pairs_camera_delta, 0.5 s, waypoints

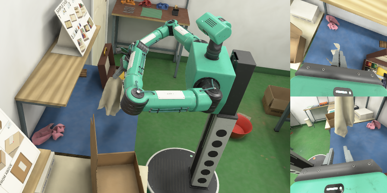R -108 -131 1835, -11 88 -46, -99 -14 -4, 33. L -162 -112 1534, -65 64 42, -12 -62 77, 2. Base. Camera 2007, 13 -78 -61

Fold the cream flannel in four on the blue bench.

R: position x=+7 y=+4 z=-12 rotation rx=+1.0 ry=+6.2 rz=+4.0 grip=+16 | L: position x=-13 y=-3 z=-1 rotation rx=+3.0 ry=-3.9 rz=-8.2 grip=+1 | base forward=+0 left=+0 turn_left=+0.0
